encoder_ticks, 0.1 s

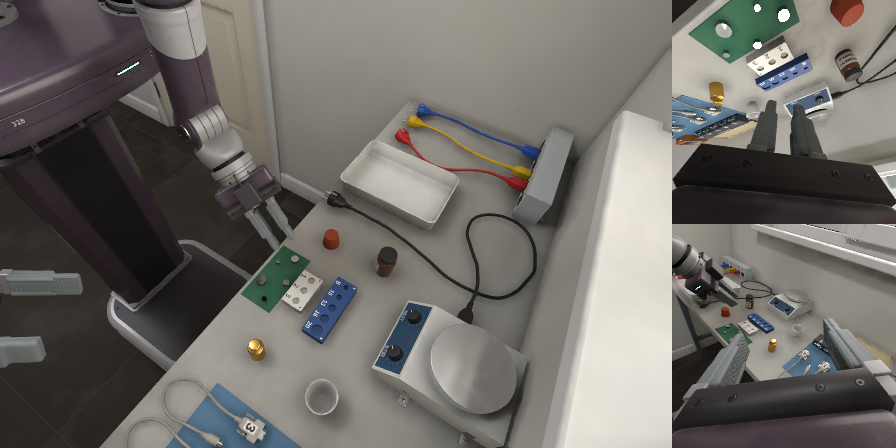R joints 60 55 33 115 -94 -76 134, 337 -234 245, 75 63 -19, 65 -67 37, 94. L joints -27 33 61 91 19 -48 -30, 439 54 142, 68 -8 -73, 49 79 37, 21. Torso joints 826. Camera 686 -209 652, -28 53 -80, 85 53 5
2729,2675,2426,3360,974,1182,3570,94,1742,2421,2742,3083,2259,1506,1705,21,826

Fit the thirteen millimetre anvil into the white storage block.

2728,2675,2426,3359,974,1182,3571,94,1718,2496,2728,3005,2315,1570,1872,21,826
